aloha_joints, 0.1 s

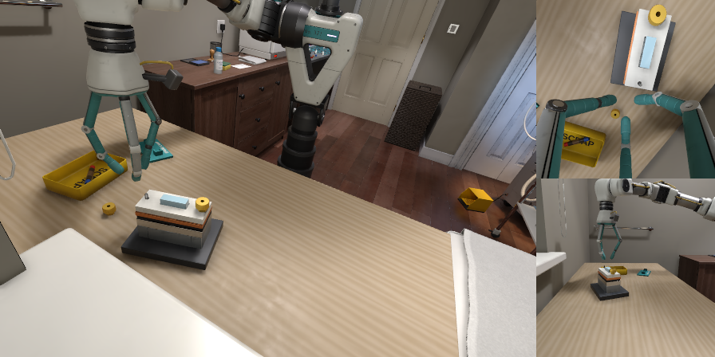R joints 117 26 -114 76 111 -81 51, 722 -172 919, 0 0 -100, 99 -11 0, 32, tips 0 -22 200, 19 11 199, -20 11 199. Torso joints 257. Base. Camera 1042 172 1214, -80 -22 -55, -35 93 14
[2.050, 0.458, -1.992, 1.327, 1.943, -1.410, 0.883, 0.18, 0.000, -0.022, 0.200, 0.019, 0.011, 0.199, -0.020, 0.011, 0.199, 0.257, 0.000, 0.000, 0.000]

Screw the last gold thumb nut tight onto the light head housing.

[1.995, 0.537, -1.966, 1.330, 1.880, -1.410, 0.252, 0.18, 0.000, -0.023, 0.200, 0.019, 0.011, 0.199, -0.020, 0.012, 0.199, 0.257, 0.000, 0.000, 0.000]
